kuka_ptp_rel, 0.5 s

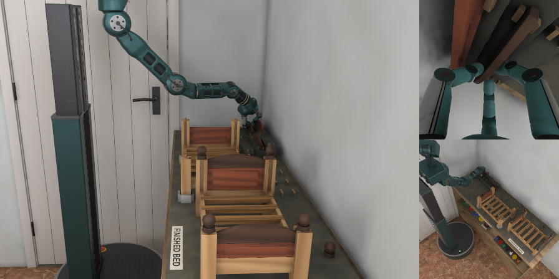R joints -12 37 52 14 -34 -162, 678 207 80, 19 47 -86, -98 9 -16, 22, tips 0 -19 153, 17 10 153, -17 10 152. Torso joints 770. Base. Camera 282 -1634 580, 10 95 -30, 99 -10 2

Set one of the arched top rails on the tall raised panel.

PTP_REL {A1 -0.16, A2 0.08, A3 -1.15, A4 -0.06, A5 1.20, A6 -0.28}
GRIP(12.7)
SET_thumb({thumb_x 0.0, thumb_y 0.4, thumb_z -0.6})
SET_index({index_x -6.3, index_y -3.1, index_z -0.5})
SET_middle({middle_x 0.3, middle_y -0.5, middle_z 1.2})
